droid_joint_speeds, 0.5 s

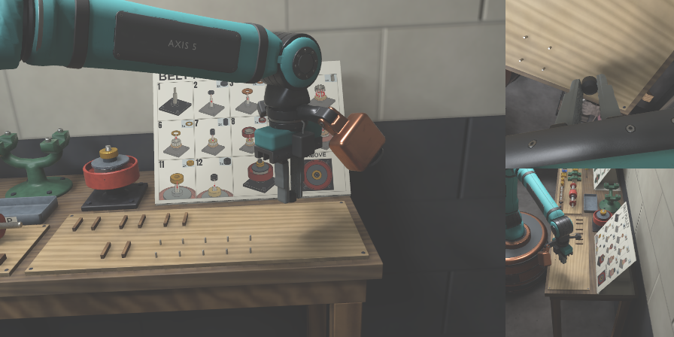R joints 15 14 89 0 77 85, 776 -187 88, 0 0 -100, 98 -17 0, 20. Camera 194 -633 418, 69 63 -36, 66 -75 -5

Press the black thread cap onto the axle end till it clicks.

[-0.29, -0.13, 0.11, 0.00, 0.01, 0.24, 1.00]
